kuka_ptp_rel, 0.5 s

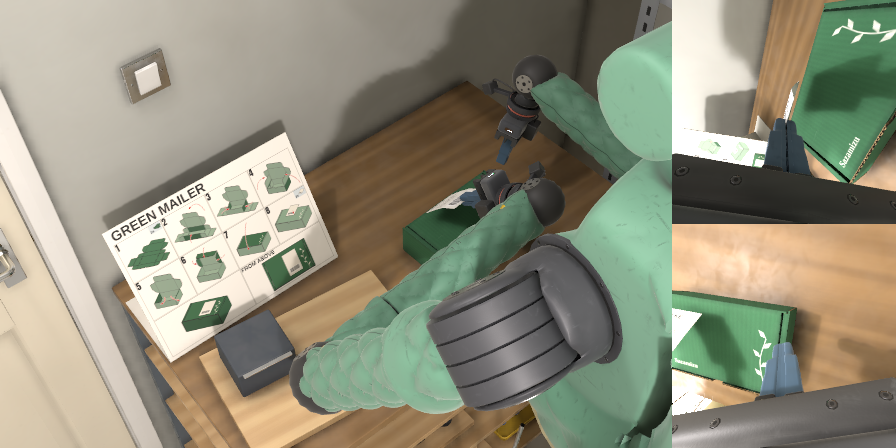R joints 16 24 -13 99 41 -101 -11, 730 -286 135, 4 26 -97, 51 -83 -20, 0. L joints 35 13 -78 107 -18 -99 -6, 637 -129 182, 79 17 -58, -57 -11 -81, 0. Torso joints 916. Base. Camera -336 614 1515, 60 -28 -75, -49 -87 -7

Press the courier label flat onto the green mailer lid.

R: PTP_REL {A1 -0.01, A2 -0.04, A3 -0.09, A4 0.14, A5 -0.11, A6 -0.05, A7 0.13}
L: PTP_REL {A1 0.26, A2 -3.36, A3 -0.25, A4 -3.90, A5 -0.43, A6 0.55, A7 0.34}
